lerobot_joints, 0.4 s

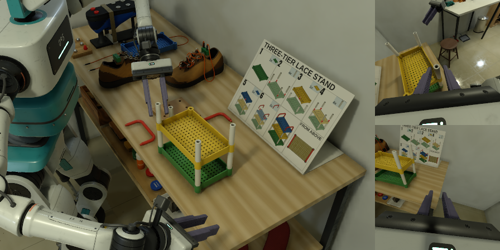R joints 53 73 -59 66 -40 55 -77, 587 -444 162, 61 60 -53, 70 -71 0, 30. L joints 108 39 -121 120 -92 16 6, 425 -35 187, 20 -75 -63, -97 -25 0, 38. Torso joints 357. Camera 577 -1042 979, -5 77 -64, 100 5 -1
{"right_j1.pos": 53.0, "right_j2.pos": 73.1, "right_j3.pos": -59.1, "right_j4.pos": 66.4, "right_j5.pos": -40.4, "right_j6.pos": 54.7, "right_j7.pos": -77.1, "right_grip.pos": 24, "left_j1.pos": 108.1, "left_j2.pos": 38.8, "left_j3.pos": -120.8, "left_j4.pos": 120.3, "left_j5.pos": -91.9, "left_j6.pos": 15.9, "left_j7.pos": 5.6, "left_grip.pos": 30, "t1.pos": 356.5}

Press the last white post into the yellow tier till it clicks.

{"right_j1.pos": 53.0, "right_j2.pos": 73.0, "right_j3.pos": -59.1, "right_j4.pos": 66.4, "right_j5.pos": -40.4, "right_j6.pos": 54.7, "right_j7.pos": -77.1, "right_grip.pos": 24, "left_j1.pos": 111.0, "left_j2.pos": 42.4, "left_j3.pos": -116.9, "left_j4.pos": 121.8, "left_j5.pos": -81.7, "left_j6.pos": 20.9, "left_j7.pos": -1.8, "left_grip.pos": 30, "t1.pos": 356.6}
